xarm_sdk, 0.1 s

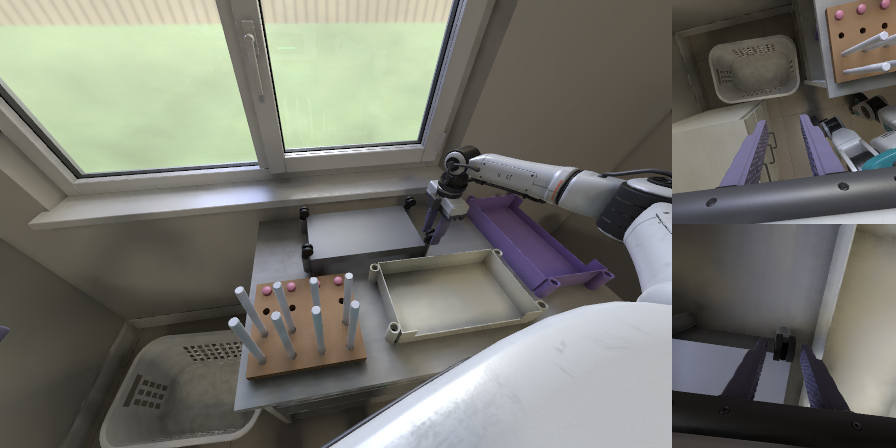R 462 -519 852, 0 0 -100, -96 27 0, 46. L 381 279 1134, 8 -3 -100, -34 -94 0, 44. Base. Head -25 44. Camera 144 -35 1375, 65 -31 -69, -42 -91 0
right.set_servo_cartesian([461.7, -519.0, 852.1, 179.8, 0.0, -105.7])
right.set_gripper_position(302)
left.set_servo_cartesian([381.1, 279.3, 1133.8, -180.0, -4.9, -19.9])
left.set_gripper_position(290)
base.move(0.0, 0.0, 0.0)
head.move(-25.1, 43.9)

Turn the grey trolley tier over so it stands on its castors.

right.set_servo_cartesian([461.7, -519.0, 814.1, 179.8, 0.0, -105.6])
left.set_servo_cartesian([381.2, 279.4, 1133.6, -179.9, -4.8, -19.8])
